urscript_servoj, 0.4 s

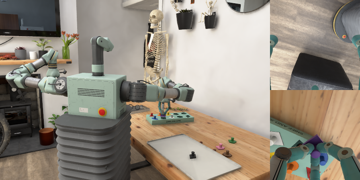R joints 78 46 -75 88 -138 118 64, 543 -299 101, -1 1 -100, -45 89 1, 8, tips 0 -11 145, 10 6 146, -11 7 146. L joints 154 89 -119 122 -145 165 -128, 277 458 286, 0 0 -100, 0 -100 0, 142, tips 0 82 147, 71 -41 147, -71 -41 147. Torso joints 308. Base. Camera -1037 -480 609, 95 25 -21, 25 -97 2
servoj([1.3679, 0.8000, -1.3134, 1.5346, -2.4043, 2.0610, 1.1190]) # right
rq_move(241) # right
set_thumb([0.000, -0.011, 0.145]) # right
set_index([0.010, 0.006, 0.146]) # right
set_middle([-0.011, 0.007, 0.146]) # right
servoj([2.6860, 1.5592, -2.0838, 2.1288, -2.5323, 2.8841, -2.2318]) # left
rq_move(0) # left
set_thumb([0.000, 0.082, 0.147]) # left
set_index([0.071, -0.041, 0.147]) # left
set_middle([-0.071, -0.041, 0.147]) # left
set_torso([0.308])
set_base([0.000, 0.000, 0.0000])

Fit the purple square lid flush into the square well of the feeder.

servoj([1.4028, 0.6687, -1.3489, 1.2562, -2.3981, 2.0056, 0.9646]) # right
rq_move(203) # right
set_thumb([0.000, 0.015, 0.127]) # right
set_index([-0.022, -0.013, 0.116]) # right
set_middle([0.023, -0.014, 0.115]) # right
servoj([2.6880, 1.5607, -2.0830, 2.1310, -2.5356, 2.8896, -2.2347]) # left
set_base([0.000, 0.000, -0.0002])
